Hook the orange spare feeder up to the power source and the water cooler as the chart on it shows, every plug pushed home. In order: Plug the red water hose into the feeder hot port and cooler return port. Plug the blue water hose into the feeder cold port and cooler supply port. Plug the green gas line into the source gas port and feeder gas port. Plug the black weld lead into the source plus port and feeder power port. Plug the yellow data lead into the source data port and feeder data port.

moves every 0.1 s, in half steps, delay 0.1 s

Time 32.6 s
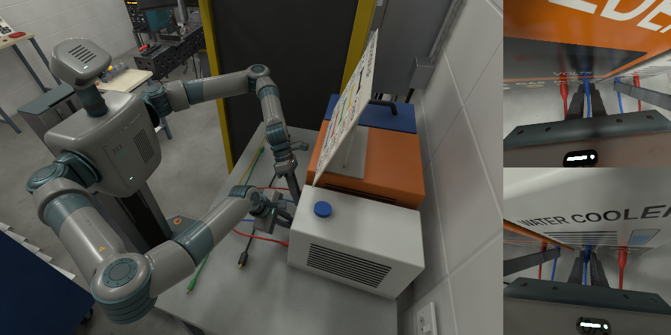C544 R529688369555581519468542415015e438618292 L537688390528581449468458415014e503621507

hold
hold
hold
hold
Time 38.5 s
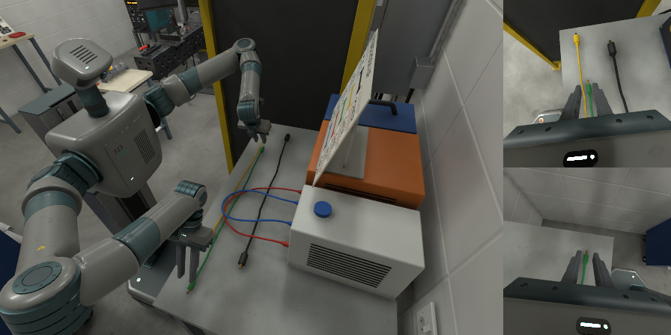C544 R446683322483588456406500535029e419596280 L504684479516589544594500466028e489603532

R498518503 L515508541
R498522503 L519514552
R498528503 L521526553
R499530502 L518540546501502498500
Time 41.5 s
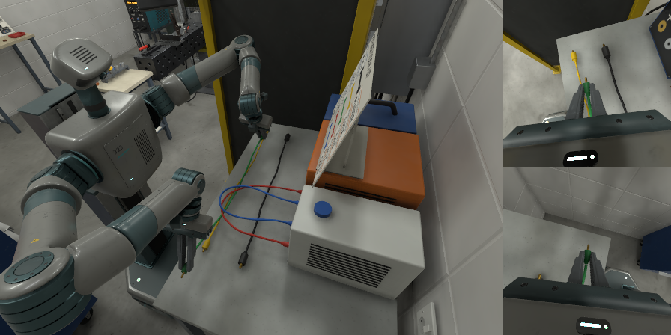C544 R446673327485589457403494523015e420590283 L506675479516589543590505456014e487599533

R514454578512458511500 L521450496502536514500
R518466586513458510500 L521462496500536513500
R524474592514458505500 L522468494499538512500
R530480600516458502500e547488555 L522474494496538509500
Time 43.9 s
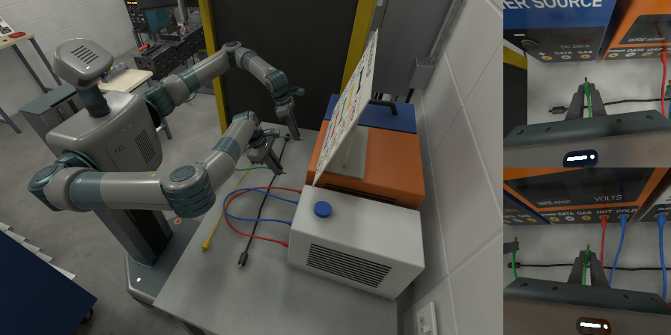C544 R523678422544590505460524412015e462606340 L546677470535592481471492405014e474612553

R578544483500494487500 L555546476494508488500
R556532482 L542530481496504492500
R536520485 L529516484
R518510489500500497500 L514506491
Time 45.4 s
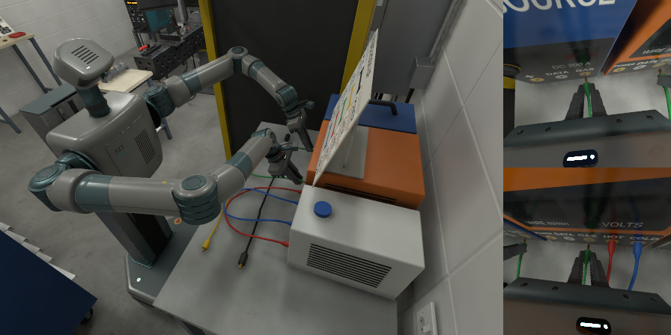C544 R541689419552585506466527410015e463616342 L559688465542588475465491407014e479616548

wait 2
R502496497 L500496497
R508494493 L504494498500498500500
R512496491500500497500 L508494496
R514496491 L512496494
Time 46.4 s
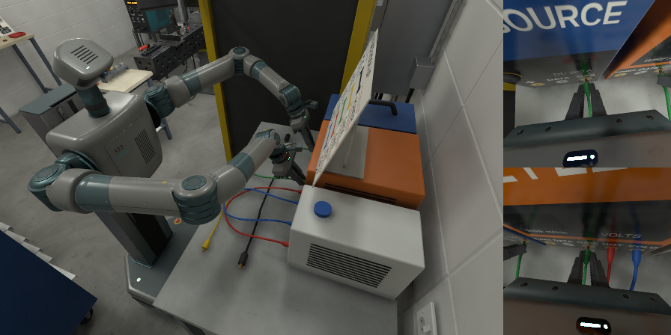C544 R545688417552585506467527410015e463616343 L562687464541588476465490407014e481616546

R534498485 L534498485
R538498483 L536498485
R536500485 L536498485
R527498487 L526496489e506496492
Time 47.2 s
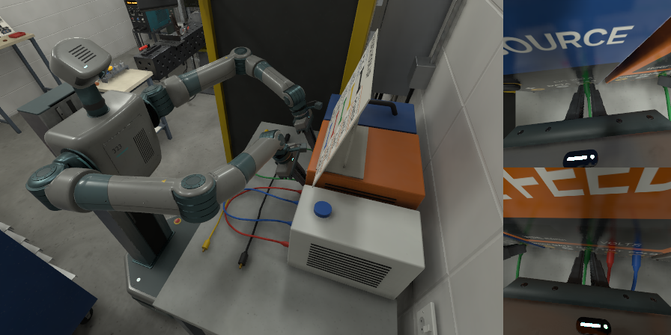C544 R547688416551586506466527410015e464617344 L565687463540589476466491407014e484615542

R490498500 L486496502e492504511
Le496502505
hold
hold
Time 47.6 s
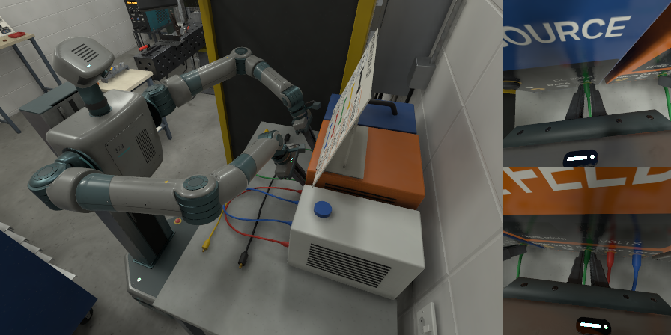C544 R547688416553585506467527410015e464616342 L565688463542587476466491407014e483616545

R493494500500500500500 L494494501500500500500 B500500500
hold
hold
L496494499
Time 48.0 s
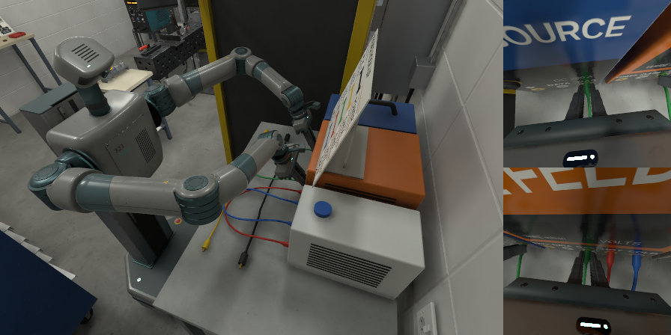C544 R547688416553585506467527410015e464616342 L565688463542587476465491407014e483616545

R496496499 L496496499
hold
hold
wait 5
R497498498500500500514 L497496498500500500514
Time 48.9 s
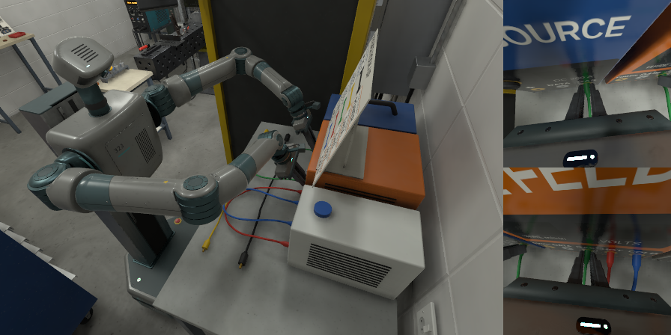C544 R547688416553585506467527410015e464616343 L565688463542587476466491407014e483616545

hold
hold
R498498499 L498498499
R497496500 L497496500
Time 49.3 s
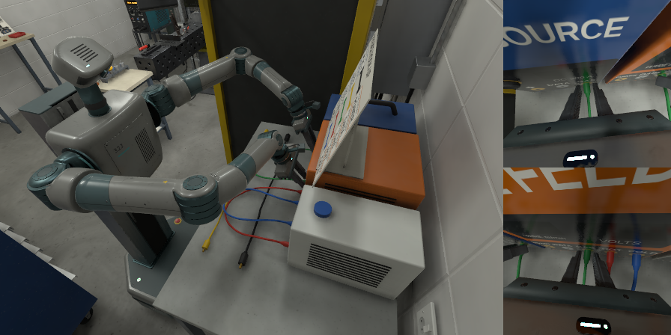C544 R547688416553585506467527410029e464616343 L565687463542587476466491407028e483615544

R486484499 L485484506
R470466497500502500500 L470464513
R453446490500506503500 L456442522500494500500
R438434483499510504503 L447426528502488501503
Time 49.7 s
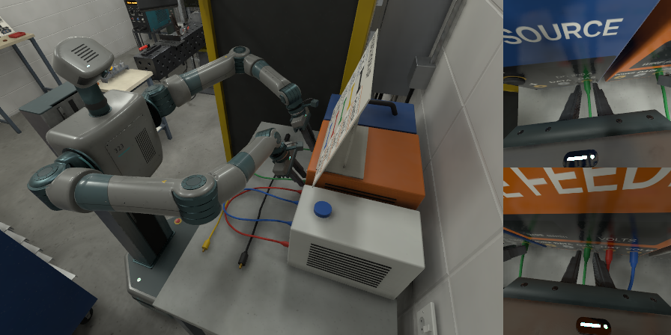C544 R544685416553585506466527410029e463614342 L562684465542587476466491407028e481615546

R421434469497520508500 L443432537504474501500
R409442455494530511500 L441444543506464502500
R407458444495538514500 L445460544506456502500
R414468438494542515503 L452472541505454504503e492482504
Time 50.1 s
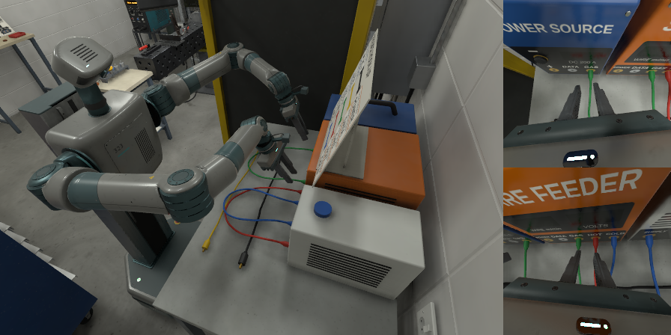C544 R530674410549587497453524415032e461604337 L552673471545588485482493402031e476612552

R422478434495544514500 L460482540505454504500
R427484434493544512500 L465486537505454504500
R434488428493544512500 L471490536504454501500
R438492426493544512500 L472492534504454501500
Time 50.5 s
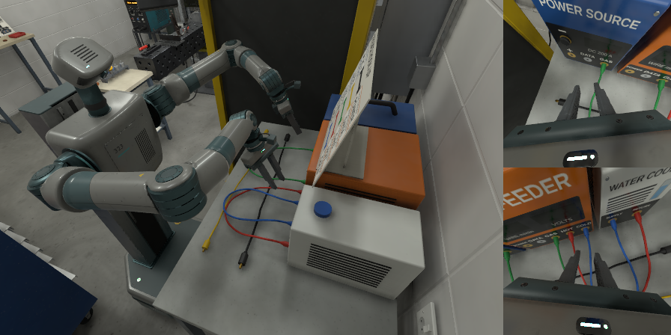C544 R517670399540590483431517430035e458598333 L545670479546589500510495401034e474610553

R442494424494546511500 L475496534503454502500
R443496423493546510503 L479496532503454502503
R447496421493546510500 L482498531503454502500
R451498419493544510500 L482498531504454501500
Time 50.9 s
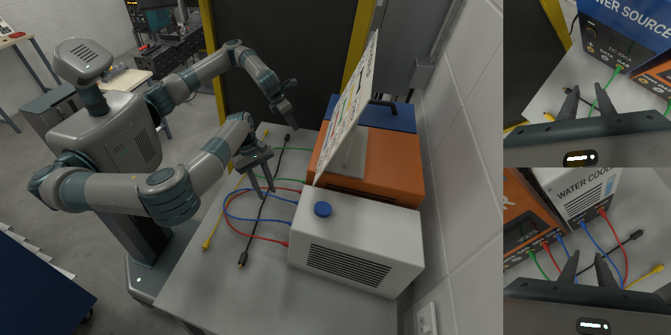C544 R507670385528591470413510451038e456595328 L542669485543589515539497408037e475609552

R454500418494544508500 L485500531504454501500e517488480
R454502418494544508500 L486502529503454500500
R455504417495544506500 L487504528502454501500
R458508416494544505500e481486468 L486506529502454501500
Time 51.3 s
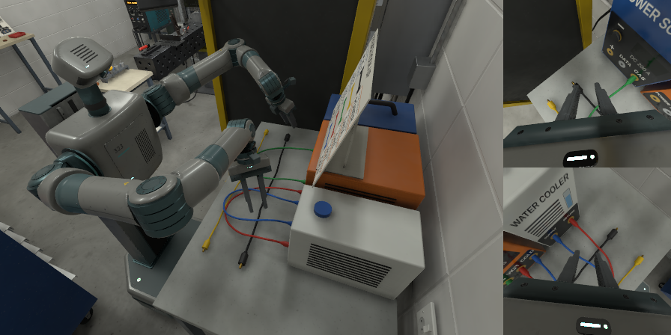C544 R499670370513591461403504477038e453594322 L539670490536589528563498423037e478607549

R458512416494544505500e479474474 L489510529503454500500
R459514415494546505500e479480472 L490514530503454500500
R459520417495544504500 L491520528503454500500
R464528418495542504500 L491526526503456500500
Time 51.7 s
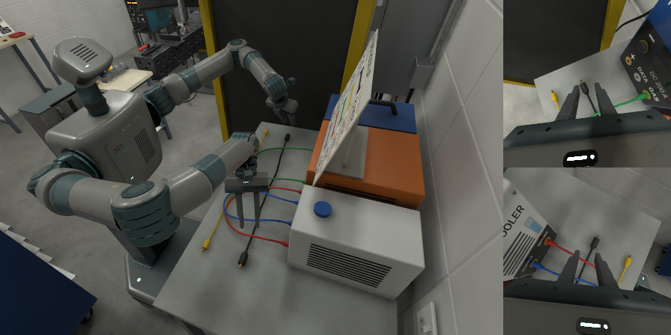C544 R492673355499590456400501505038e449591316 L538673496526589538583499444037e480607546

R466538428495536504500 L493534522503462500500
R473542440496532502500 L494540518502468501500
R480540460497522500500 L495540514500478500500
R488532476497512500500 L496534509500486500500
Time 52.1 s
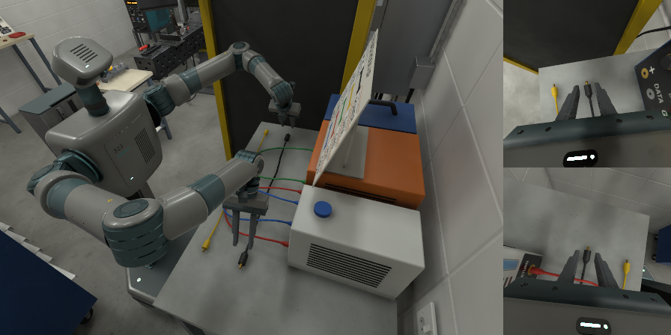C544 R486680343488589455404500527038e446595308 L537679500516588544594500465037e483610544

R493520490 L498520503
R495508496500502500500 L497508500
hold
hold
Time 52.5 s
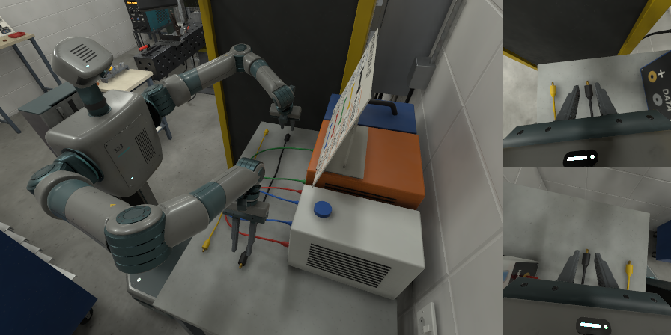C544 R486683341486588455405500530038e446597307 L537683501514588545595500469037e483612543

hold
R498512499 L498510499
R497528500 L500526500500498500500
R497546500 L500544500e509514492
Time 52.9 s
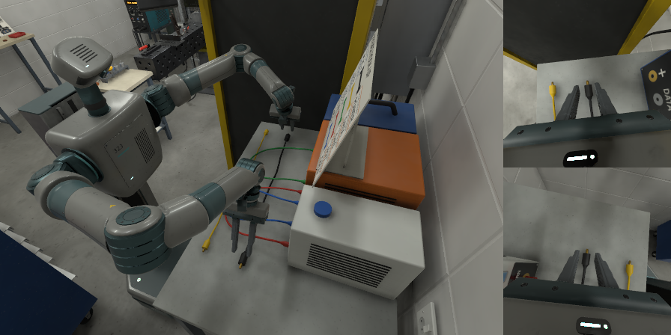C544 R486684341486588455405500531038e446598307 L537684501514588544595500469037e484612543

R497556500 L500556500e510516490
R496556499 L498554499e509518492
R496550499 L497548498e508518493
R497536500 L497534498e506516495
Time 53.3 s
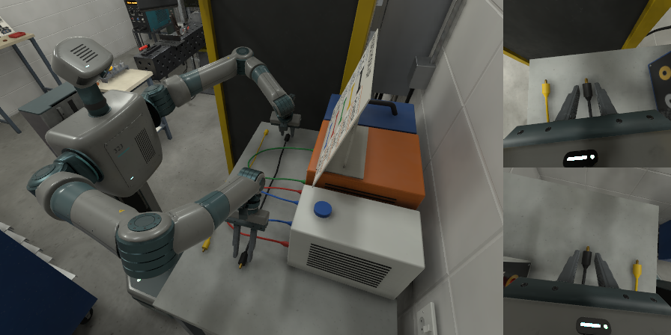C544 R485694341485588455405500531038e448604307 L537694501514588545595500470037e485615542

R497526500 L498524499e507508490
Le506502492
hold
hold
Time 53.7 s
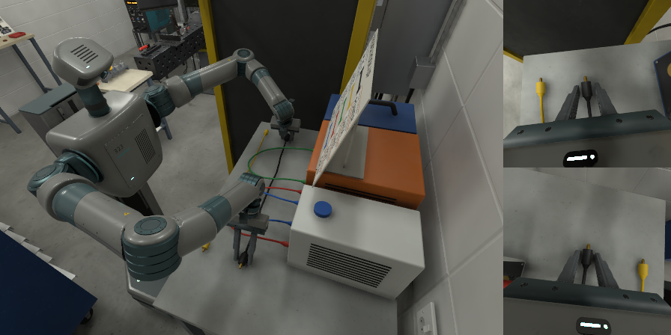C544 R485699341486588455405500530038e448608307 L537699501514588545595500470037e486617541

R498500499500500500463 L496498499501500498463
R498500499
hold
hold
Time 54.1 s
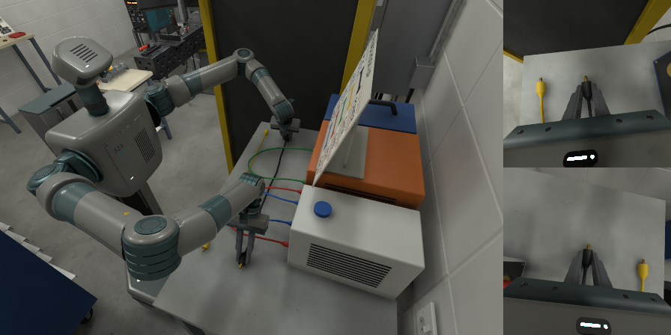C544 R485699341486588455405500530022e449607307 L537699501514588545595500470022e486616541

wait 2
R496480499 L498482499
R494458501 L497462500
R486428505502498501500 L497434500499502502500
R477410511500496503500 L494414501500506503500
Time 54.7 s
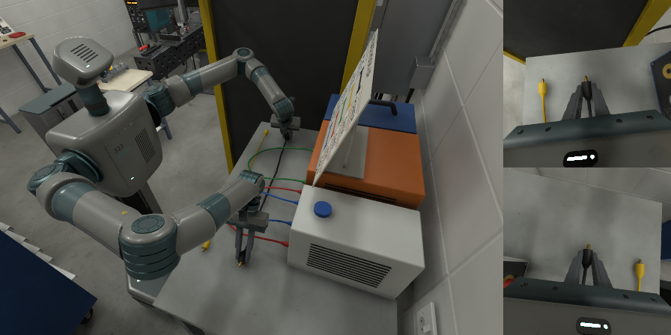C544 R485695342486588455405500530022e448606307 L537695501514588545595500470022e485616542

R461398523502490504500e483434502 L494396501502510504500
R444396535502484507500e481428506 L493390502504516508500
R431406553506478509500e481416518 L491396506504526511500
R421418566508472513500e486418529 L488412506505532514500
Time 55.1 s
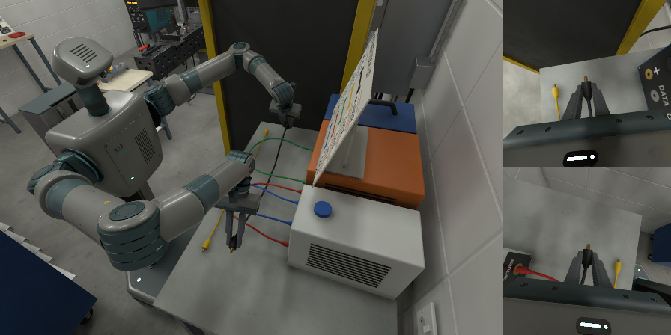C544 R478677347487589456403497523022e445594307 L537677501515589544593503462022e483610544

R422434584510466513500e494434538 L488432506504536515500
R433446597513462512500e505456541 L488448506502538514500
R451458603514460511500e514474545 L491460506499538514500
R471466606517458508500e520484550 L489468504498538513500
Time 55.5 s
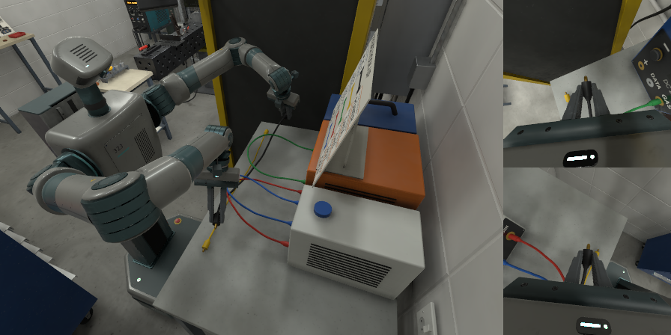C544 R466666362490590459401490501022e443581312 L535666502517589542581512442022e480606546

R493474610518458503500e525494553 L489474504497538510500
R509480612519458502500e528500556 L492478504496540509500
R525484613520458497500 L495482504496540509500
R539486616519458494500 L496484502494538508500
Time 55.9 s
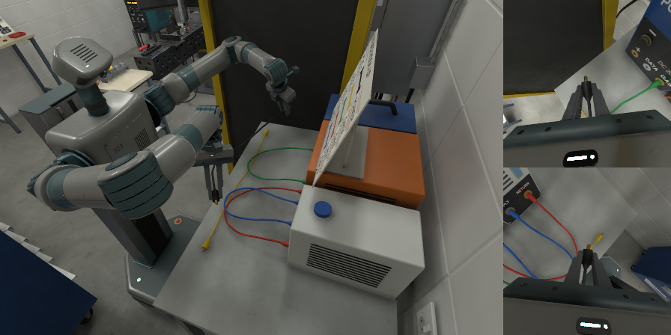C544 R465661382498594466404489474022e447578322 L534661504520591535563515424022e475605551

R553492617522458491500 L499488502492538507500
R565496618521460488500 L499490502492538507500
R573498616521462486500e529526554 L504494501491540506500
R580502614522464484500 L508496499492540504500
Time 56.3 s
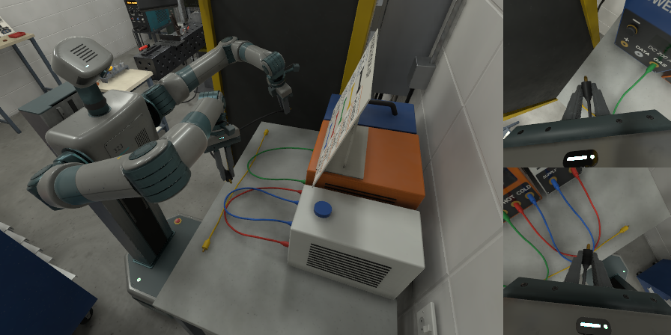C544 R475660403510597479414498450022e452581333 L534660504524594526542514410022e471607556

R585506610522466481500e531546548 L512498497490540503500
R591510605520466480500 L515502496489538502500
R595514600517468478500 L519506494490538500500
R598518596518470476500 L525510493488538499500
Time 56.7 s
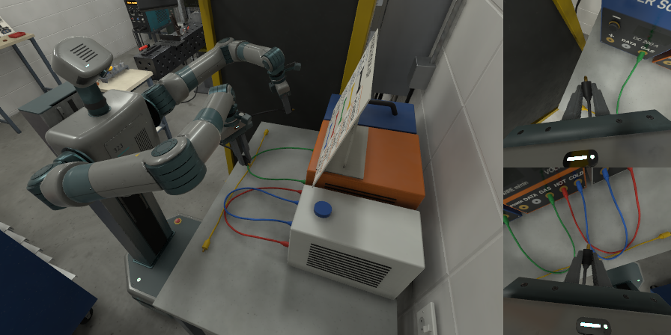C544 R491661423522597494427513433022e458588343 L537660504527595514518509402022e467609560

R603522589516472475500 L529516491488538496500
R606530581515472474500 L534522491488538496500
R612536571511474471500 L542532487488538493500
R614546557509476472500 L550542483487538490500
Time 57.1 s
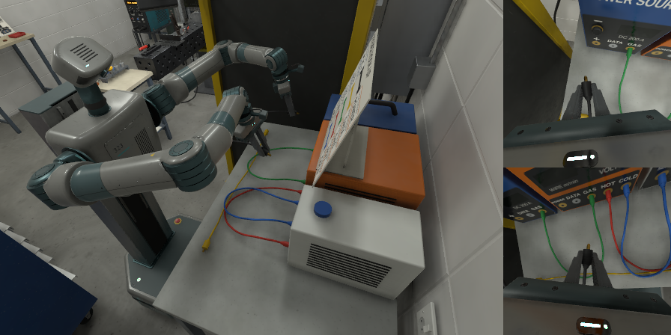C544 R510666439536593508443528423022e462596351 L543664503530595500494502400022e464612562

R616554541506480472500 L558558479488534486500e503516500
R615560526503482472500 L566570474489530482500e508518496
R612564511502486474500 L570576472490524480500e516514489
R607566497501488476500 L571576471492520481500
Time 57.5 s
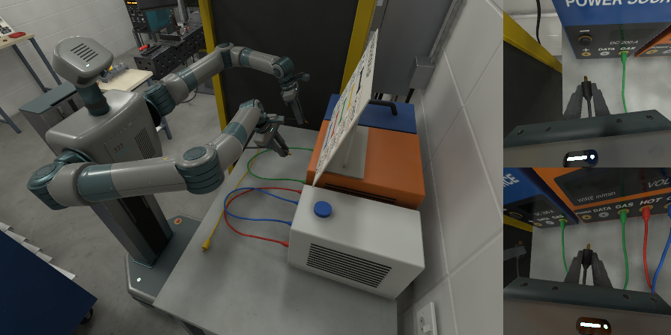C544 R531676447548586515458538417022e465607358 L554676499536592486473496404022e464615562

R593558489500492480500 L565562473494512485500
R578546483500494487500 L555548476496508489500
R555530483499498492500 L542530481
R536518485 L530518487
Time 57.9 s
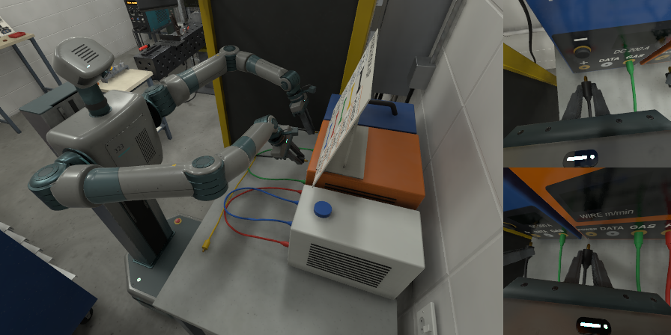C544 R548687446556581518467542415022e466617361 L566687495541589479465495407022e469618559

R518508489 L516508492
hold
hold
R497498498 L497496498
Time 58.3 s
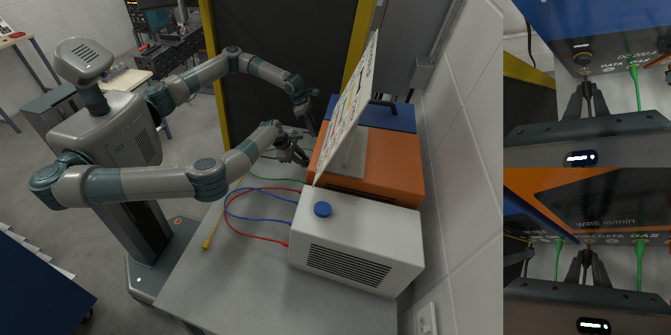C544 R551689444557580518468542415022e466620362 L569689493542588479465495407022e472618556

hold
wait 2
R500498497500498500500 L500496497
R504500498502498501500 L504496495
R509500494502498501500 L510496493
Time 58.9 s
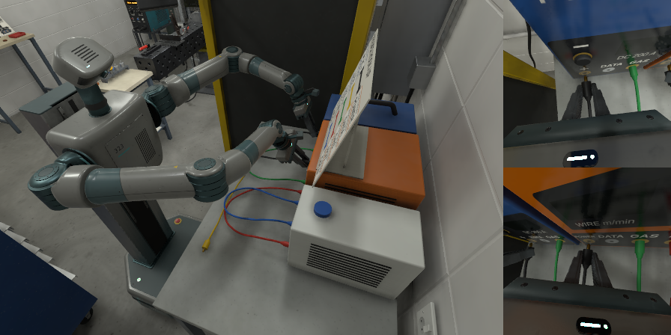C544 R552689444557580518468542415022e466620362 L570689493542588479465495407022e472618556

R513500492 L514496491
R517498490 L517496490
R519496492 L519496492
R523498489 L524498488
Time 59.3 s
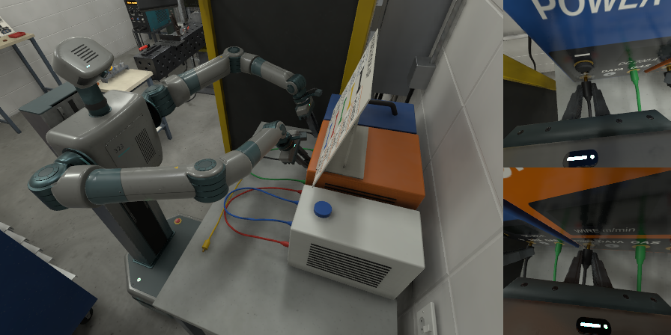C544 R554689444556581519468542415022e466621362 L572689492542588479465495407022e474618554

R531500485 L531498485
R536500485 L535498483
R539500484 L538498483
R538500486 L536498485
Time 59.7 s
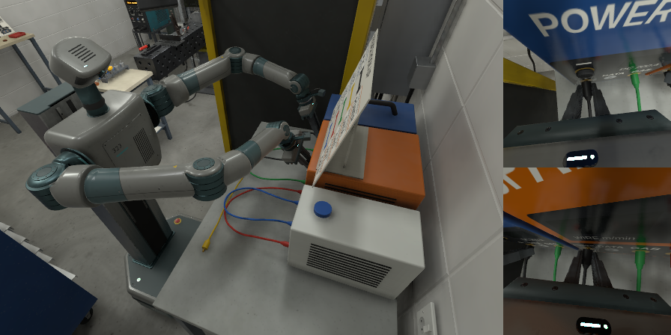C544 R556689443555582519468541415022e466622364 L575689491540589480465495407022e477618551

R527500490 L527496487
R516500495 L516496492
R504500498 L502496497
R496498499 L496496499
